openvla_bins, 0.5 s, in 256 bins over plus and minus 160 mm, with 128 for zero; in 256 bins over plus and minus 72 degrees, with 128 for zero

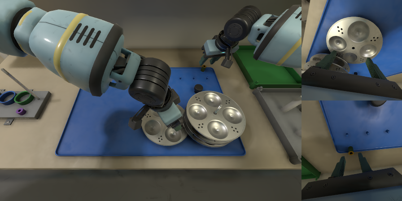R 248 -171 581, -7 23 97, -99 13 -10, 40. L 61 48 436, 30 40 87, -46 -73 50, 91. Base. Head 0 56. Camera 443, 0 -56 -83

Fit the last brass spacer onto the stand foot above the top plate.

128 135 141 128 128 128 92 128 128 128 128 128 128 211 128 128 128 128 128
